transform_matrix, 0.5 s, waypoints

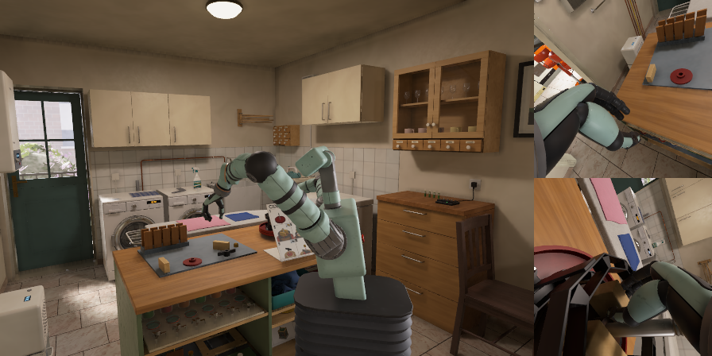R 442 -743 969, -6 -34 -94, 81 -57 15, 22, tips 13 23 104, 17 56 105, 3 57 105. L 497 73 1169, -7 -27 -96, -98 -15 12, 30, tips 12 -18 104, 18 -60 105, 3 -61 105. Base. Camera 11 1217 1474, 23 -96 -12, -97 -23 -1
right matrix: 0.584 0.809 -0.064 0.442 0.749 -0.568 -0.341 -0.743 -0.312 0.151 -0.938 0.969; gripper: 0.022; thumb: 0.013 0.023 0.104; index: 0.017 0.056 0.105; middle: 0.003 0.057 0.105
left matrix: 0.171 -0.983 -0.073 0.497 -0.952 -0.146 -0.269 0.073 0.254 0.115 -0.960 1.169; gripper: 0.030; thumb: 0.012 -0.018 0.104; index: 0.018 -0.060 0.105; middle: 0.003 -0.061 0.105
base: 0.000 0.000 0.000

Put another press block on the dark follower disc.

right matrix: 0.589 0.805 -0.070 0.442 0.746 -0.575 -0.335 -0.742 -0.309 0.145 -0.940 0.977; gripper: 0.028; thumb: 0.012 0.019 0.104; index: 0.017 0.060 0.105; middle: 0.003 0.060 0.105
left matrix: 0.171 -0.983 -0.073 0.497 -0.952 -0.146 -0.270 0.073 0.255 0.116 -0.960 1.169; gripper: 0.029; thumb: 0.012 -0.019 0.104
